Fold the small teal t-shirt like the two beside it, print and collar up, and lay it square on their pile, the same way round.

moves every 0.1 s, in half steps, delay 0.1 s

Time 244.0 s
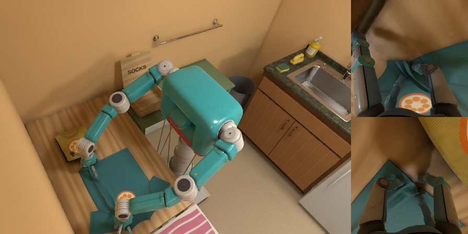C549 R430843433500600500581500558035t500477623i532500623m500525623r403500607e466766491 L487843356500600500419500441019t500515623i596500609m500483623r406500610e553764372

Lt500496500m500504500
Lt500496500m500504500
Lt500496500m500504500
Lt500496500m500504500
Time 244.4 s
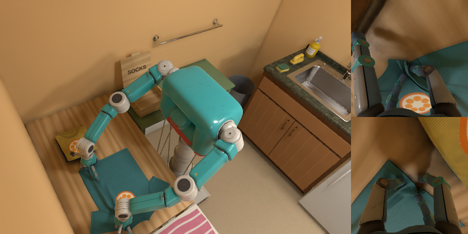C549 R430843433500600500581500558034t500477623i532500623m500524623r403500607e466766491 L487843357500600500419500441010t500510623i596500609m500487623r405500610e553764372

Lt500496500m500504500
Lt500496500m500505500
Lt500495500m500505500
Rt500502500m500497500 Lt500495500m500506500
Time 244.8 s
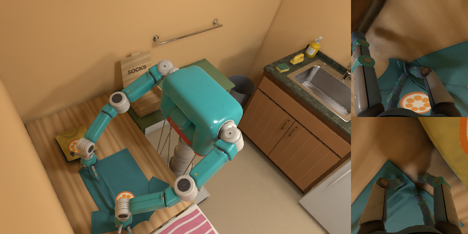C549 R430843433500600500581500558034t500477623i532500623m500524623r403500607e466766491 L487843357500600500419500441005t500507624i596500609m500489624r405500610e553764372

Rt500512501m500493501 Lt500494499m500501499
Lt500491495i499500500m500513493r499500499
Rt500509500m500493500 Lt500481487i497500502m500528481r501500501
Rm500492499 Lt500473478i495500504m500538468r504500503
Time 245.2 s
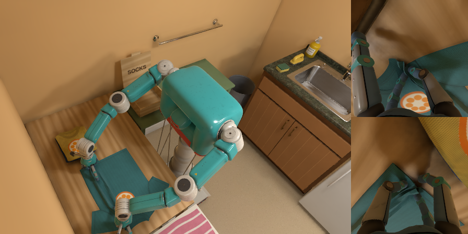C549 R430843432500600500581500559017t500488623i532500623m500518624r403500607e466766491 L487843356500600500419500441002t500504624i595500610m500489624r406500610e553764372

Lt500473477i495500504m500539465r506500505
Li495500504r506500505
Li495500504m500539466r505500504
Li494500504r504500503
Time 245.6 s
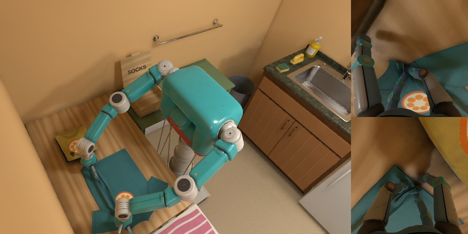C549 R430843433500600500581500558011t500489623i532500623m500513623r403500607e466766491 L487843356500600500419500441001t500504623i589500614m500489624r412500615e553764372

Li494500504r503500502
Li494500504
Li494500503r502500501
Li494500503r502500501
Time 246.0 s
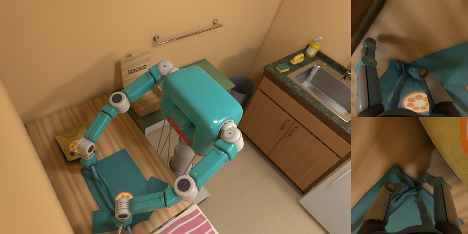C549 R430843433500600500581500559010t500489623i532500623m500512623r403500607e466766491 L487843356500600500419500441001t500504623i583500618m500489624r415500617e553764372

Rt500503500m500498500 Li495500503r503500502
Rt500513495m500487494 Li495500502r504500502
Li496500502
Rt500510495m500487493 Lr502500501
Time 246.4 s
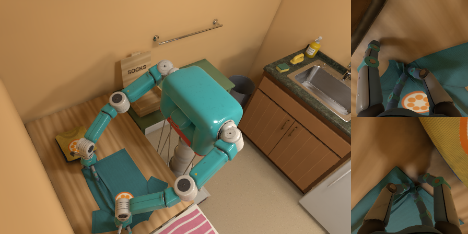C549 R430843433500600500581500559003t500494622i532500623m500510623r403500607e466766491 L487843357500600500419500441001t500504623i576500621m500489624r419500620e553764372

Lr503500501
hold
hold
Lr504500502
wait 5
R501496503 L503498499
R501490503 L503492499
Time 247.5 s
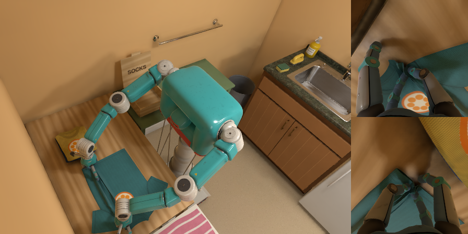C549 R430843433500600500581500559003t500494622i532500623m500510623r403500607e466766491 L487843357500600500419500441001t500504623i575500622m500489624r424500622e554764371

R499484502 L502486501
R499478502 L502478501
R502472501 L503472499
R502470501 L502470501
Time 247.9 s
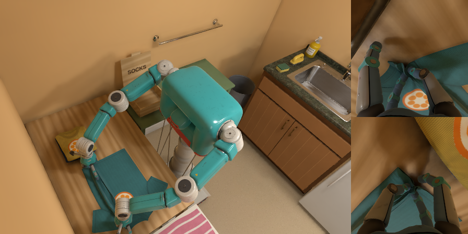C549 R430840433500600500581500559003t500494622i532500623m500510623r403500607e464764494 L487840356500600500419500441001t500504623i575500622m500489624r425500622e555762369

R500466500 L500466500
R500462500 L500460500
R502456501 L502456501
R502452501 L502454501
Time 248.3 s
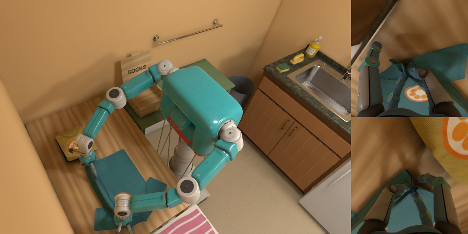C549 R430833433500600500581500558003t500494622i532500623m500510623r403500607e460760496 L487833356500600500419500441001t500504623i575500622m500489624r425500622e556757366

R500450500498500503500 L500450500499500502500
R500448500497500505500 L500446500498500503500
R499446502497500505500 L502446501497500505500
R497446501497500505500 L500446500496500507500
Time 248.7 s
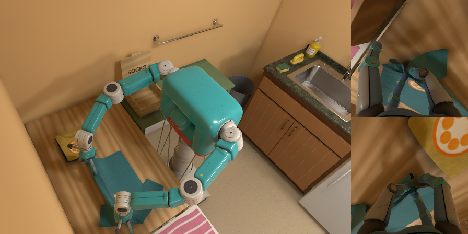C549 R430822433498600499581503558003t500494622i532500623m500510623r403500607e456754500 L487822356498600498419498441001t500504623i575500622m500490624r425500622e559751363

R498444499496500507500 L499446497496500507500
R498444499494500506500 L497446498496500507500
R497446498494500506500 L498446499496500507500
R497446498496500507500 L498446499497500505500
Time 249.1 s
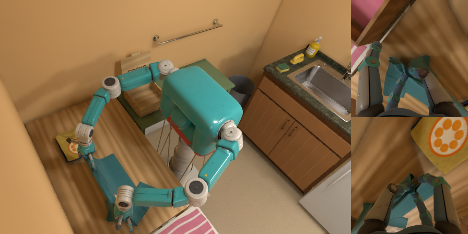C549 R429811432494600495581508558003t500494622i532500623m500510623r403500607e453748504 L486811356493600495419492441001t500504623i575500622m500490624r425500622e562745360

R497448498497500505500 L497448498497500505500
R495448497497500505500 L497448498496500507500
R495448497496500507500 L495448497495500508500
R495446497495500508500 L496448495493500507500
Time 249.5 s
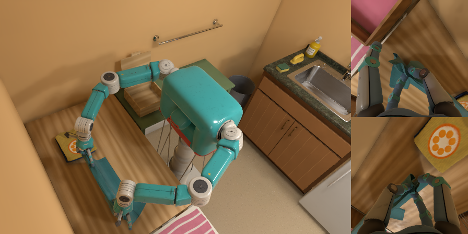C549 R428800431489599492580513558003t500494622i532500623m500510623r403500607e452742506 L485800355488599492420486442001t500504624i575500622m500490624r425500622e564739358

R495448497493500510500 L495448497493500507500
R492448497493500510500 L493448496495500508500
R492448495495500508500 L492448495495500508500
R491450492495500508500 L490450493495500508500
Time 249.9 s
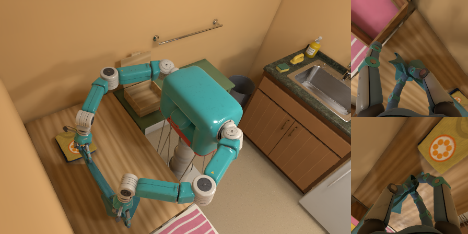C549 R426789430482598487579522557003t500494622i532500623m500510622r403500607e451736507 L483789353482598487421478442001t500505624i575500622m500490624r425500622e565734357

R488450492495500508500 L489450491495502508500
R488450492493500507500 L489450491493500507500
R487448491493500507500 L487450491493500507500
R487450491495500508500 L487450491495500508500
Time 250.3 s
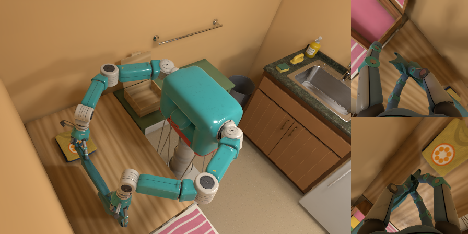C549 R423778428477596483578529556003t500494622i532500623m500510622r403500607e452731507 L480778351477596483423471444001t500505624i575500622m500490623r425500622e565729358

R487454491495500508500 L488452490495500508500t500472477
R488458490495500508500 L488454490495500508500
R487460491496500507500 L487460491495500508500
R488464492496500507500 L487464491494500506500
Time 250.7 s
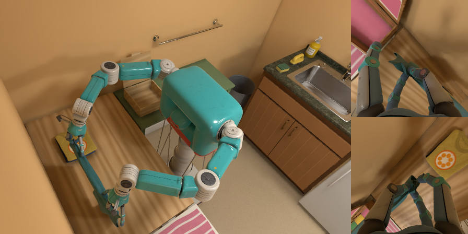C549 R420769425471593479576536555003t500493622i532500623m500510622r403500607e453727506 L477769349471593479424464445001t500505624i575500622m500490623r425500622e565725359

R490468493496500507500 L491468492495500504500
R492472495497500505500 L492472495497500505500
R493476496498500503500 L493474496497500505500
R494478494498500503500 L493478496498500503500
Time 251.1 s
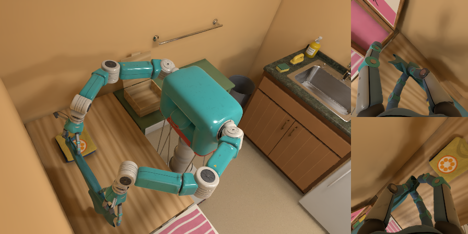C549 R417763423467592477574540554003t500493622i532500623m500510622r403500607e454725505 L474762347467592476426460446001t500505624i575500622m500490623r425500622e564723360

R495482497 L495484497498500503500
R497486498499500502500 L498488499
L500490500
hold
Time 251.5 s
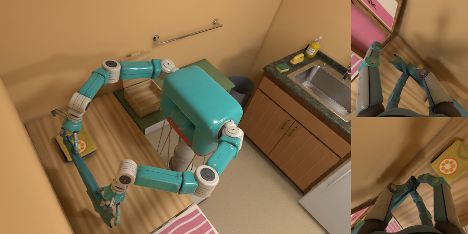C549 R416759422466591476573542553003t500493622i532500623m500510622r403500607e454724504 L473760346466591475427458447001t500505624i575500622m500491623r425500622e563722361

hold
hold
hold
hold
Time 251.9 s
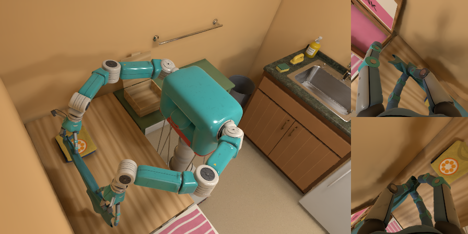C549 R416760422466591476573542553003t500493622i532500623m500510622r403500607e454724504 L473760346466591475427458447001t500505624i575500622m500491623r425500622e563722361

hold
R502498504
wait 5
R505498503 L505498503
R508500505 L508500505
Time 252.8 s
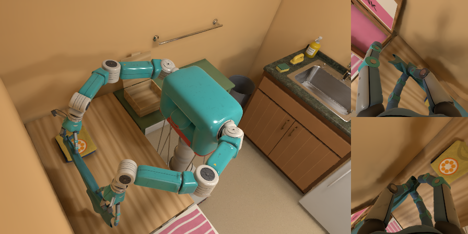C549 R416760423466591476573542553003t500493622i532500623m500510622r403500607e454724505 L473760346466591475427458447001t500505624i575500622m500491623r425500622e563722361

R511502509 L513504509
R514504512 L517506511
R517506514 L518506512
R521506516 L520508513
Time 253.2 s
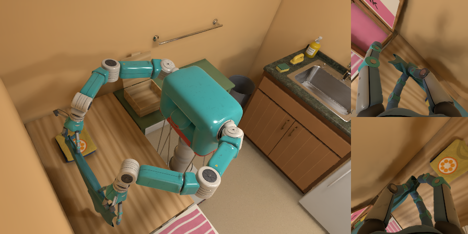C549 R418761424466591476573542553003t500493622i532500623m500510622r403500607e453724508 L475761348466591475427458447001t500505624i575500622m500491623r425500622e566722358

R522508517 L523512515
R526514519 L526514519
R527518520 L527518520
R527520520 L529522521
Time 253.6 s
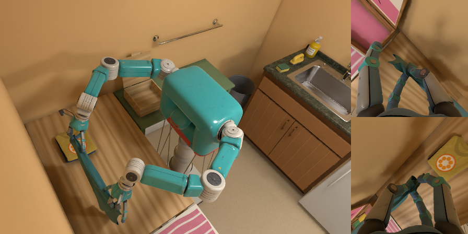C549 R423765428466591476574542553003t500493622i532500623m500510622r403500607e451726513 L480765351466591475427458447001t500505624i575500622m500491623r425500622e571724356

R527524520 L529524521
R529528521 L529526521
R527528520 L527530520501500498500
R527530520 L527532520
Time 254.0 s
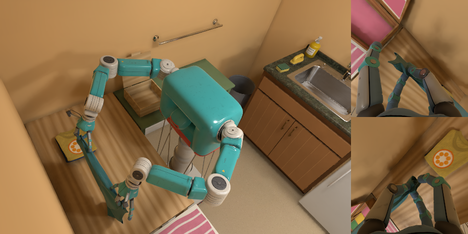C549 R429771432466591476574542553003t500493622i532500623m500510622r403500607e449728518 L486771356466591475427458447001t500505624i575500622m500491623r425500622e576726353

R526532519 L528532519
R527532517 L528534519e517508492
R528532519 L526532519e513506494
R527532520 L527532520501500498500
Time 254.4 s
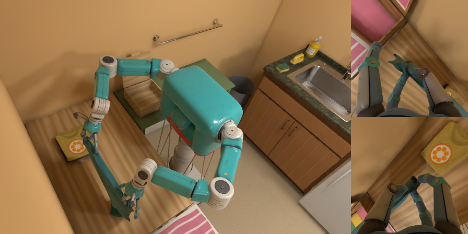C549 R435779436466591476574541554003t500493622i532500623m500510622r403500607e448732522 L492779360466591475427458447001t500505624i575500622m500491623r425500622e580728351

R525532521501500498500 L529532521
R527528520 L527530520
R527530520 L527530520
R527530520 L527530520501502498500
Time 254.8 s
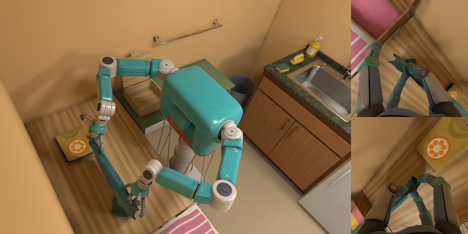C549 R441787441467591476574540554003t500493622i532500623m500510622r403500607e447735525 L498787364467591476426459446001t500505624i575500622m500491623r425500622e583731350

R527530520 L529530521
R528530519501502498500 L530532520
R530530520 L528530519
R529530521 L527530520501500498500
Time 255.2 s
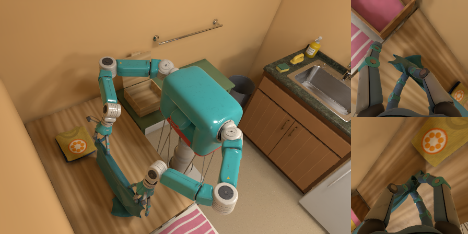C549 R447794445468592477575540553003t500493622i532500623m500510622r403500607e446739527 L504794368468592477426460447001t500505624i575500622m500491623r425500622e586734349

R527530520 L529530521
R527530520 L529530521
R527528520501500498500 L527530520
R529530521 L529530521501500498500
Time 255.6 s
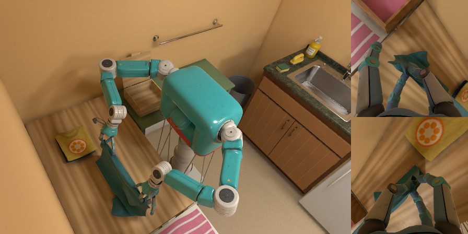C549 R453801449468592477575539554003t500493622i532500623m500510622r403500607e446743529 L510801373468592477425461446001t500505624i575500622m500491623r425500622e588738348

R527530520 L529530521
R527530520 L527530520e506512499
R530530520 L527530520
R530530520501500498500 L529530521
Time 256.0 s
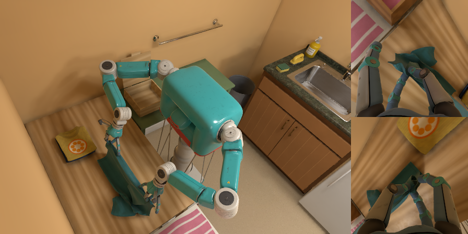C549 R459809454469592478575538554003t500493622i532500623m500510622r403500607e447747531 L515809377469592477425462446001t500505624i575500622m500491623r425500622e589741348

R529530521 L531530522501500498500
R529530521 L529528521
R529528521 L529528521
R529528521 L529528521501500498500
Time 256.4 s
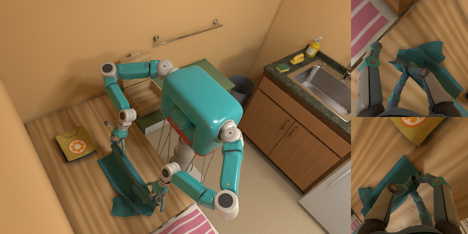C549 R465816458470593478575537554003t500493622i532500623m500510622r403500607e447753532 L522816382470593478425463446001t500505624i575500622m500490623r425500622e591746348

R527528520501500498500 L529528521
R529528521 L529528521
R529528521 L531528522
R532528521 L532528521e503520502
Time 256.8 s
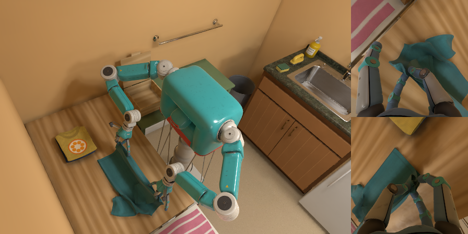C549 R471823463471593479576536554003t500493622i532500623m500510622r403500607e448758533 L528823386470593478425463445001t500505624i575500622m500490623r425500622e592752348

R532526521e504522501 L532526521501500498500
R529526521501500498500e506518499 L529524521
R529526521 L531526522
R531526522 L532526524
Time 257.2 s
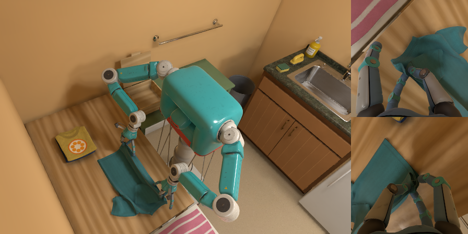C549 R478830467471593479576536554003t500493622i532500623m500510622r403500607e450763533 L535829391471593479424464445001t500505624i575500622m500490623r425500622e593757349

R531524522 L531524522501500498500
R531522522 L529522521
R527520520 L527520520
R525518516501500498500 L524518518
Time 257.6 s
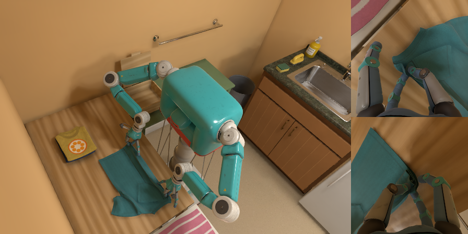C549 R484835472471594479576535555003t500493622i532500623m500510622r403500607e452769534 L541835396472594479424465445001t500505624i575500622m500490623r425500622e595763350

R523516515 L521516516
R519512515 L520512513
R516510513 L518510512
R514508512 L514508512
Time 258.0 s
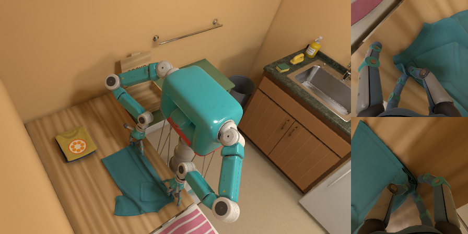C549 R489839475472594480576535555003t500493622i532500623m500510622r403500607e453773535 L546839399472594479424465445001t500505624i575500622m500490623r425500622e597767351

R512506508 L509506508501500498500
R508504505 L508504505e497500501
hold
hold
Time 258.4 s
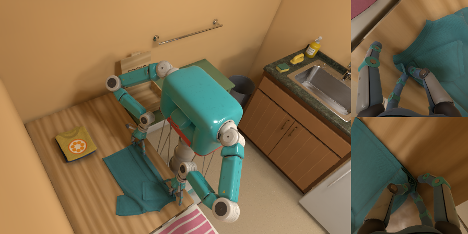C549 R491841477472594480576534555003t500493622i532500623m500510622r403500607e454775535 L548841400473594480424466445001t500505624i575500622m500490623r425500622e597767351

L502498501
hold
hold
hold
R500498500
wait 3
Rt500490499m500507500
hold
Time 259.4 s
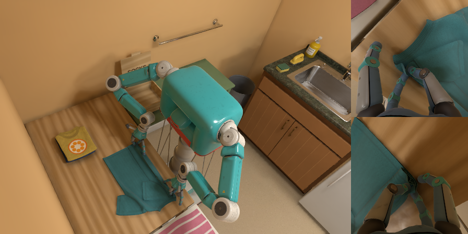C549 R491841477472594480576534555003t500493622i532500623m500510622r403500607e454775535 L548841400473594480424466445001t500505624i575500622m500490623r425500622e597767351

Rt500488500m500507500
Rt500488502m500509501
Rm500510501
hold
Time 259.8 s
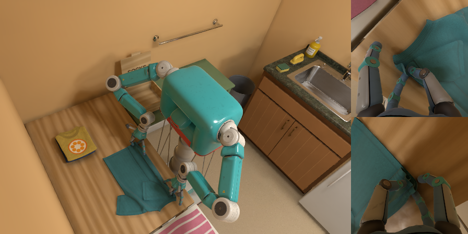C549 R491841477472594480576534555026t500479623i532500623m500518622r403500607e454775535 L548841400473594480424466445001t500505624i575500622m500490623r425500622e597767351

Rt500498500
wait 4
Lm500537467
Lt500483486i505500497m500527479r495500497
Lt500504496i512500494m500504494r486500492
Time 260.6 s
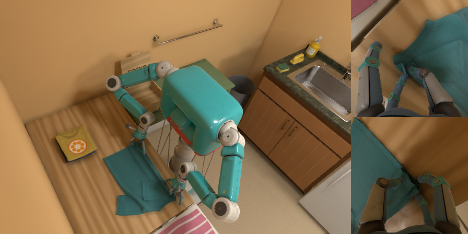C549 R491841477472594480576534555036t500475623i532500623m500525623r403500607e454775535 L548841400473594480424466445001t500505624i575500622m500490623r425500622e597767351

Lt500517499i519500488m500485499r485500491
Lt500521500i514500491m500480501
Lt500520501i508500494m500479502r490500492
Lt500509500i505500495m500490501r492500494
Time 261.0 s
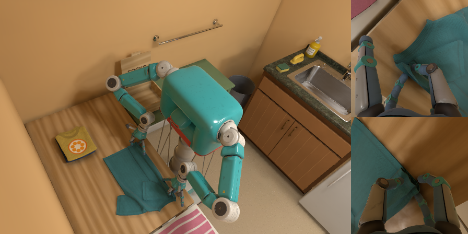C549 R491841477472594480576534555036t500475623i532500623m500525623r403500607e454775535 L548841400473594480424466445030t500523623i592500612m500479622r410500614e597767351

Lt500502500m500497500
Lt500498500
Li502500498m500501500
Li502500498
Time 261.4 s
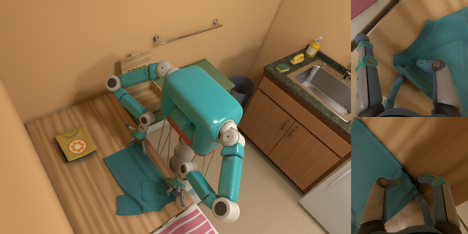C549 R491841477472594480576534555036t500475623i532500623m500525623r403500607e454775535 L548841400473594480424466445040t500527623i592500612m500473623r403500608e597767351

Li502500498
hold
Li502500498
Li502500498
R503494502501500498500 L505494503i502500498
R508490505502500497500 L508490505501500498500
R511486509503500495500e496490495 L512486508503500495500
R512482510506500494500 L512482510504500493500i504500497
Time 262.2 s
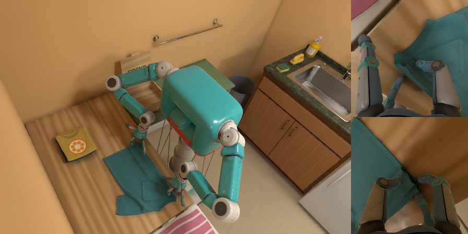C549 R492840477474595481577532555036t500475623i532500623m500525623r403500607e453774535 L549840401474594481424467444040t500527623i590500614m500473623r403500608e597767351

R509478508507500493500 L509478508505500492500
R507474504505500492500 L507474504505500492500
R503472502505500492500 L503472502507500493500i503500497
R500470500505500492500 L500470500507500493500i503500497
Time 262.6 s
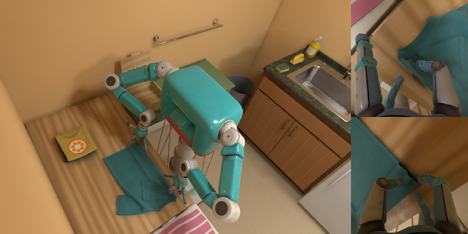C549 R494835479479597485578525556036t500475623i532500623m500525623r403500607e452770534 L551835403479597485422474443040t500527623i593500611m500473623r403500608e597763350

R500470500505500492500 L498470499505500492500i503500497
R500470500505500492500 L500468500505500492500i502500498
R498470499504500493500 L500468500505500492500e492468495
R498470499506500494500 L498472499504500493500
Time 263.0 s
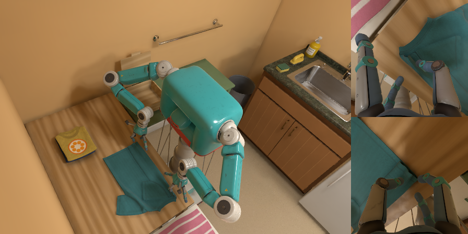C549 R494829479485598489580518557036t500475623i532500623m500525623r403500607e450765534 L551829402485598489420482442040t500527623i593500612m500473623r403500608e595756348

R500476500503500495500 L498478499503500495500i502500498
R500484500502500497500 L500484500502500497500i504500496
hold
R500496500
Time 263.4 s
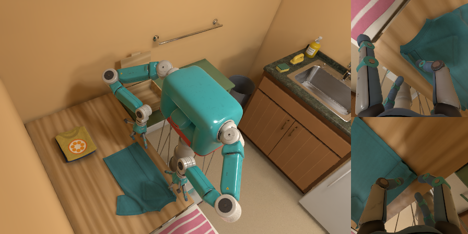C549 R493825478489599492580514558036t500475623i532500623m500525623r403500607e449763534 L550825402489599491420486442040t500527623i592500613m500473623r403500608e595753348

hold
hold
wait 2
R497496498 L492492497t500499500m500502500
R490492493501500498500 L483488494501500498500t500491497i503500498m500514495r502500502
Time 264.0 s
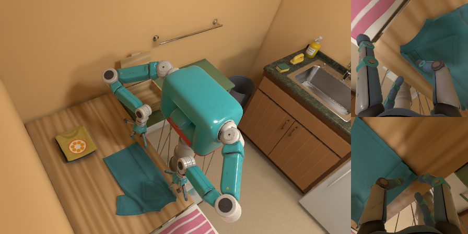C549 R493825478489599492580514558036t500475623i532500623m500525623r403500607e449763534 L550825402489599491420486442040t500526623i592500612m500473623r403500608e594753348

R483490489502500497500e494480498 L473484490502500497500t500498499i504500496m500503499r501500500
R478488486502498497500 L465484484502500497500t500490496i502500498m500514494r502500502
R473488480503498495500 L454480479504500498500t500502502i503500497m500496503r499500499
R468488476503500495500 L446480477505500496500t500498500i501500500m500504500r499500499
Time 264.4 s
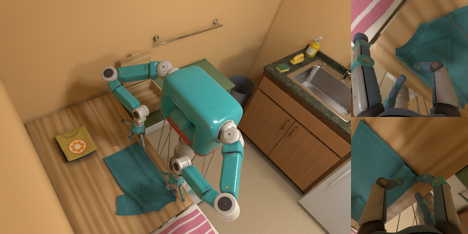C549 R489823476491599493580511558036t500475623i532500623m500525623r403500607e448758534 L543822399491599493419489442023t500519620i594500610m500483619r406500611e591750348

R461490475503500495500 L438480474503500495500t500505503i502500499m500493504r498500498e468478505
R459490471504500493500 L433482471504500493500m500495502r498500498
R458492470504500493500 L430486471504500493500r497500497
R459494471504500493500 L432490472504500493500
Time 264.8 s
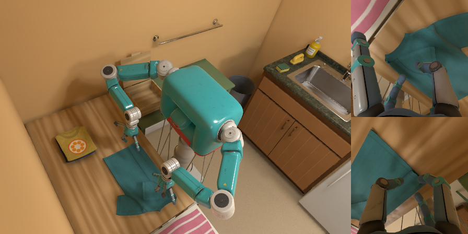C549 R480821469496600497581506558036t500475623i532500623m500525623r403500607e448755533 L529818393495600497419494441031t500523623i596500609m500478623r406500611e584746349

R459496471504500493500 L433492471503500495500
R461498472503500495500 L433496471503500495500
R461500472502500497500 L434500474
R461504472 L434504474
